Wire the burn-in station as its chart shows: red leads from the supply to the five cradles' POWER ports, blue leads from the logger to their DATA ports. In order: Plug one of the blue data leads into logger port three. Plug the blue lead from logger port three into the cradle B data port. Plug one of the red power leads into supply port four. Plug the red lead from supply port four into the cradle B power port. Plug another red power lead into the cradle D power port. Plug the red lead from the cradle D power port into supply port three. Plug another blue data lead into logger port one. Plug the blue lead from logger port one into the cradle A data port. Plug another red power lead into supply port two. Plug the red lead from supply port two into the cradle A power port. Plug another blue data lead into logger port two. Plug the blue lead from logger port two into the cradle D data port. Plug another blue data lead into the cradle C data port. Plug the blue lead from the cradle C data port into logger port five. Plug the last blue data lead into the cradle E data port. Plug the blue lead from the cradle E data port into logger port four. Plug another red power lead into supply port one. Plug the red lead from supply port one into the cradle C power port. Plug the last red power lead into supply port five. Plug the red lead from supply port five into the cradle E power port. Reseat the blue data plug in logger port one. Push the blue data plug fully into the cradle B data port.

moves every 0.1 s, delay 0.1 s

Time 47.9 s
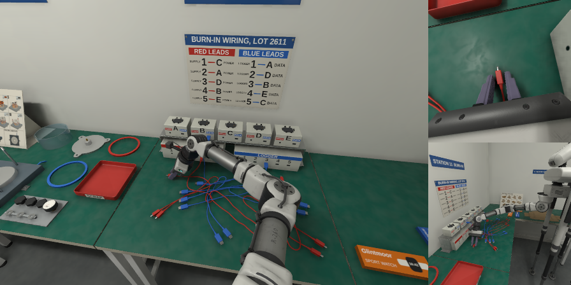C539 R454663394446584504507500600023e544606323 E507539

hold
hold
R500496501
R500483500e504488502
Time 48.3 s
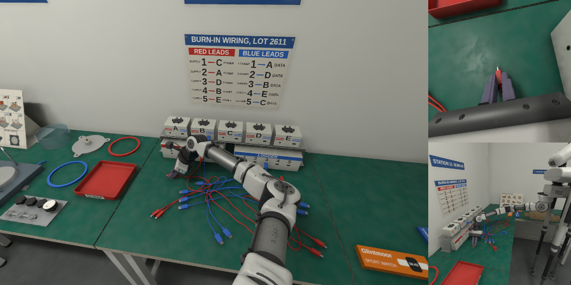C539 R454663394446584504507500600011e544606323 E507539

R500467499500501500500e506481503
R500455497e508476502
R503449498500507500500e513473499
R508448501500516500500e519470495
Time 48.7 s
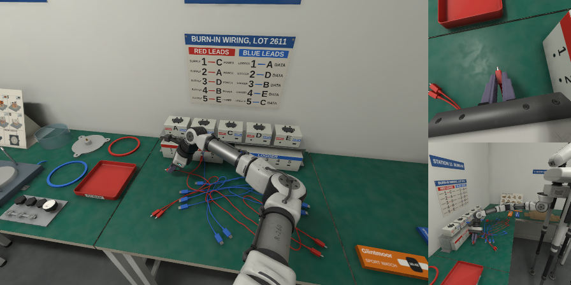C539 R454651393446584505508500600011e546600323 E507539

R513454504500526501500e522469492
R517465507500532501500
R518477508499536500500
R519485509499537500500
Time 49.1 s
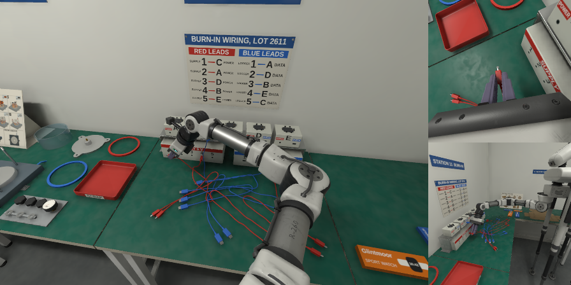C539 R459632395450584523541499591011e555587320 E507539

R519488510500538500500
R519490510500538500500e501477499
R519490510500538500500e496477502
R519490510500537501500e491480505
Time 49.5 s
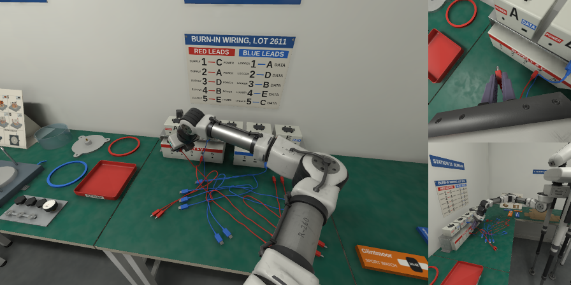C539 R467627399469584545582499557011e558577318 E507539

R520492512499537501500
R521495515499538500500
R519502523500532500500
R514512532500522500500e477504514
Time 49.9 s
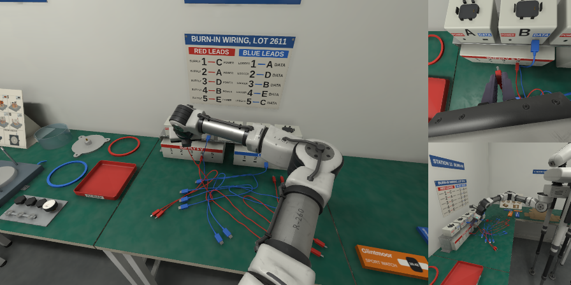C539 R476623404497584554600500506011e552571321 E507539

R510517533500512500500e480508512
R506516526500505500500e486508508
R503510515
R501504506
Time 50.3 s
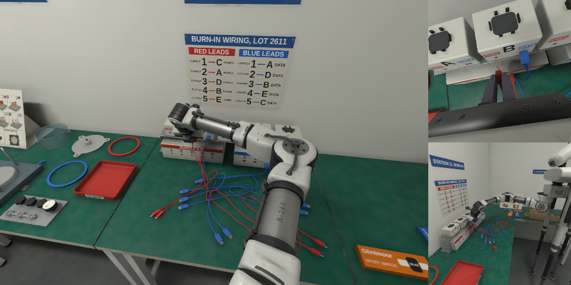C539 R480628415509584554599500485011e544574326 E507539

hold
hold
hold
R500501505
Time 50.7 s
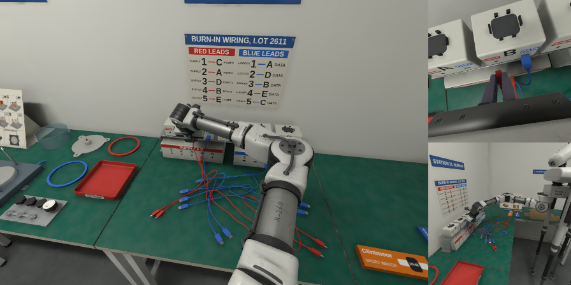C539 R481630418509584554599500485011e544574327 E507539

R500501509501500500500
R500501511
R501501511
R501501512
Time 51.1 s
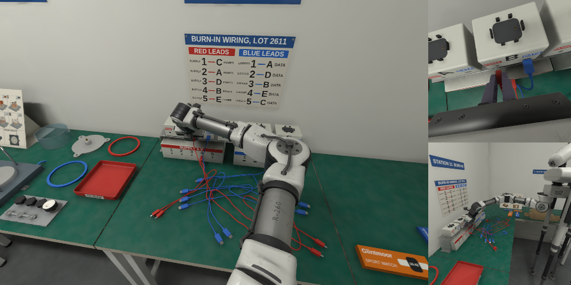C539 R481630420509583555599500485011e542575327 E507539

R502502512
R501502510
R501502508
hold
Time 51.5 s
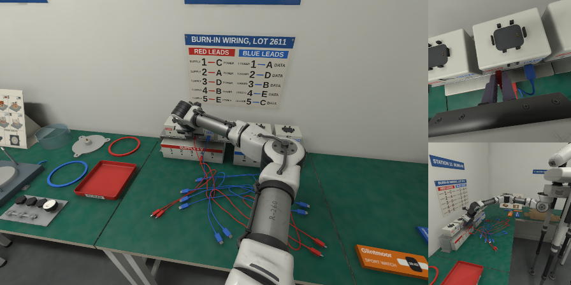C539 R481630423509584554599500484011e540576329 E507539

hold
R500502503
R499501499
R499501498
hold
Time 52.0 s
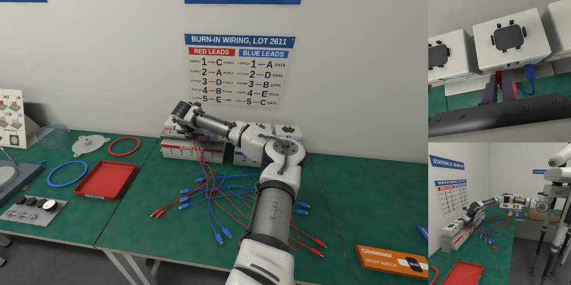C539 R481630423509583555599500484011e541576328 E507539

hold
R499501498499500500512
hold
R499501498
hold
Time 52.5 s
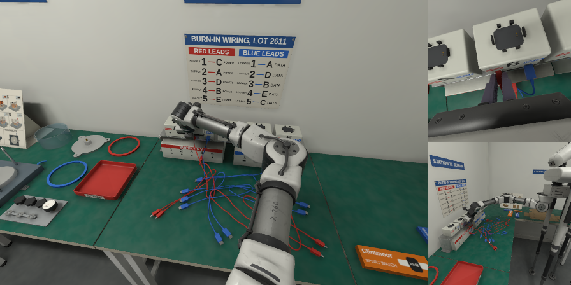C539 R481630423509583555599500484011e541576328 E507539

hold
R501500500500500500500
R501499498
R499494488e506492497
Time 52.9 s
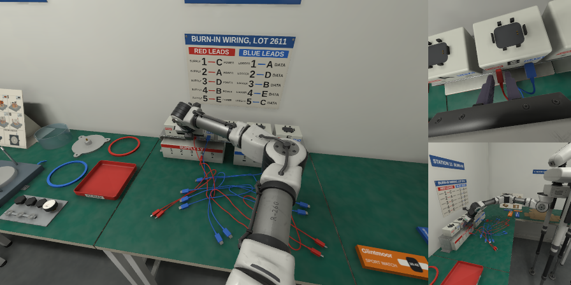C539 R481630422509583555599500485023e541576328 E507539

R498488477e514487492
R504484465e523487487
R515484459500499500500e533488480
R533491464e541492473
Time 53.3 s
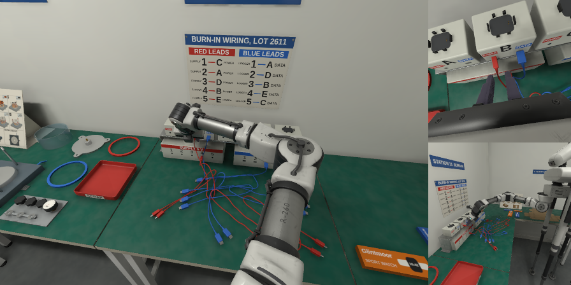C539 R482625411509583555599500485023e547572325 E507539

R549499473499498500500e545496467
R558505481499498500500e545500463
R560507485500498500500e542504461
R560509488e538506460
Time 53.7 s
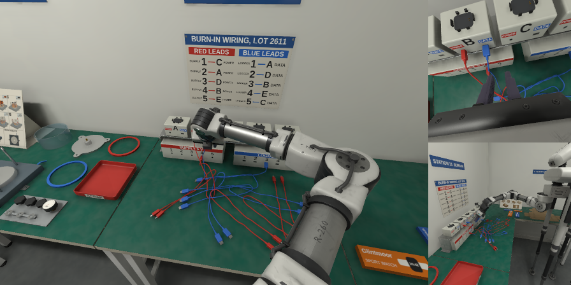C539 R502625400507583555599500488023e565570312 E507539

R561509490499499500500e533507461
R561510490499498500500e529507461
R560510490500498500500e527507459
R560510490500498500500e522506462
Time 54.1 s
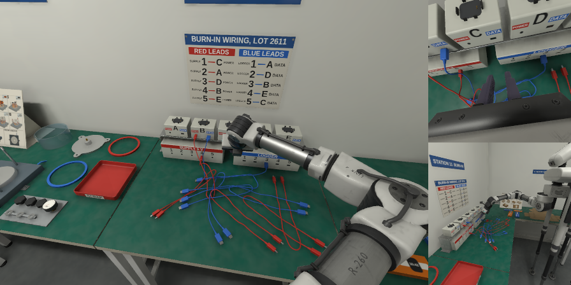C539 R528629395505584555600500490023e579573295 E507539

R560510491e518507465
R560512491500499500500e516508465
R559515491500498500500e513512469
R558519491e512514471
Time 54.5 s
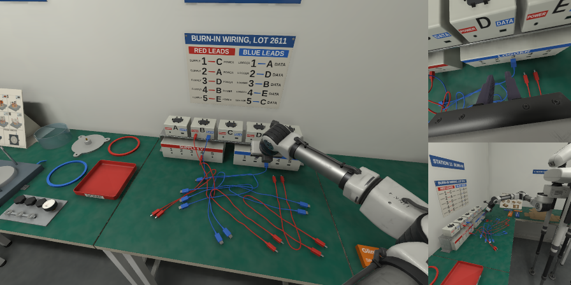C539 R553633391504584555600500492023e588576279 E507539

R554525491500499500500e508514475
R545535493500499500500
R534539495
R519537497
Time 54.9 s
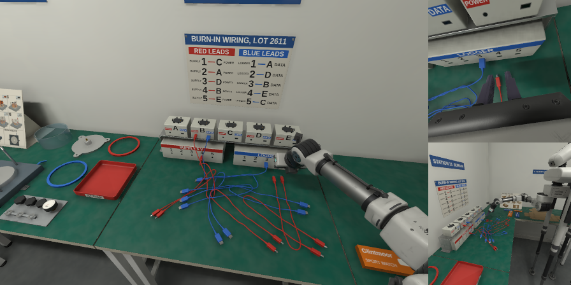C539 R574646388502584555600501495023e591583269 E507539

R506528499500500499500
R500515500e499505502
hold
hold
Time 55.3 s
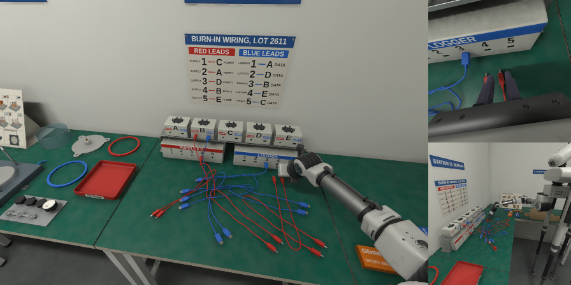C539 R577656387503584555600500495023e591590268 E507539

hold
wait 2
R499509500
R499518500
R500520500
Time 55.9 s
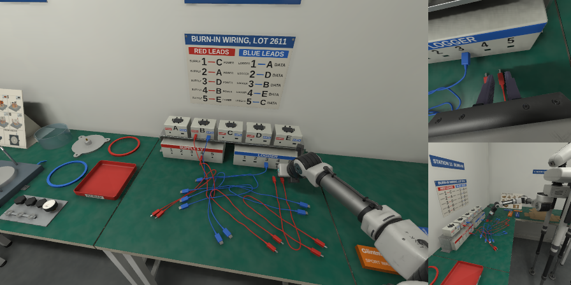C539 R577657387503584555600500495023e591590268 E507539

R500516500
R500509500
hold
hold
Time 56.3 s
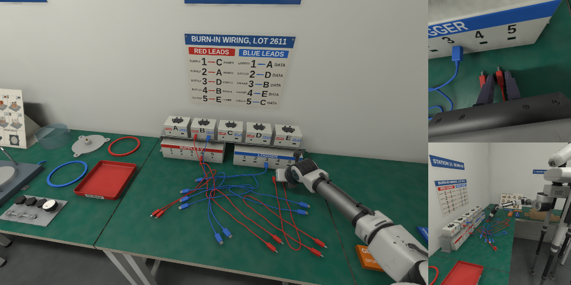C539 R577663387503584555600500495023e590594268 E507539

R500503500499500500477
hold
hold
hold
hold
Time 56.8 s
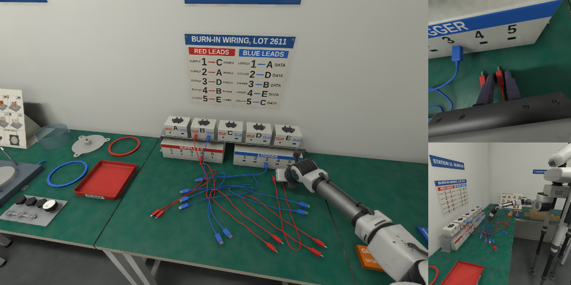C539 R577663387503584555600499495023e590594269 E507539

hold
hold
hold
R501496500
R501484499e502488499
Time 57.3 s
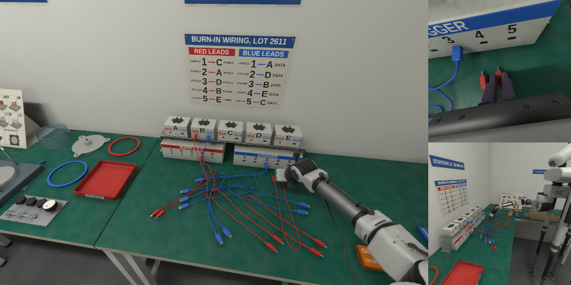C539 R577663387503584554600500495011e590594269 E507539

R500468498e504478495
R499456497e504475494
R495450498e503474495
R489448500e502472500
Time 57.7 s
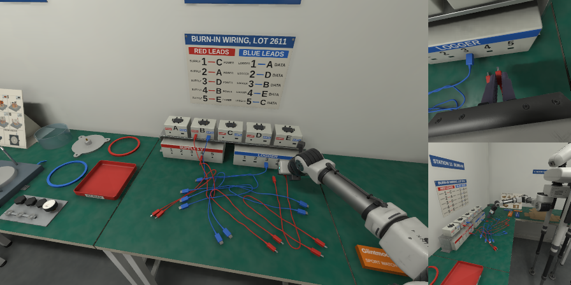C539 R577649386503584554600500495011e591587267 E507539

R478452502500502500500e499473505
R466459506500503500500e496474513
R456469509500503500500e493479521
R451478512500503501500e490482527
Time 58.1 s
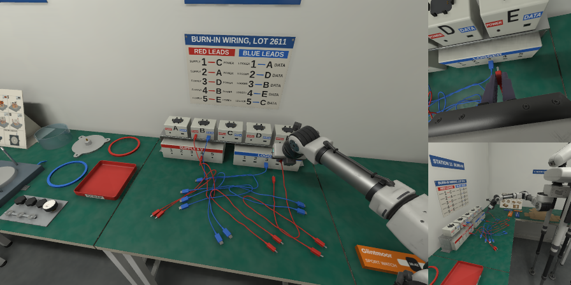C539 R566630388505584554600500492011e591576269 E507539

R449484515500504501500
R450488519500504500500
R461497526500503500500
R479510534500502500500e481506538
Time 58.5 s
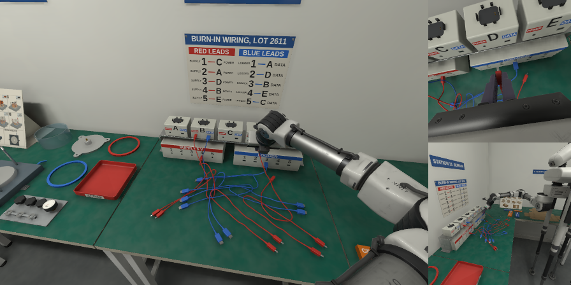C539 R545623395508584554599500486011e586570282 E507539

R493518534e484509530
R500516527
R502510516
hold
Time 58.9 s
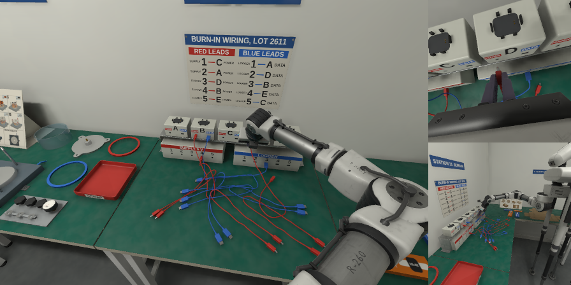C539 R542630407508584554599500485011e579573295 E507539

R501501501
hold
hold
R501500504
R502501509500501500500
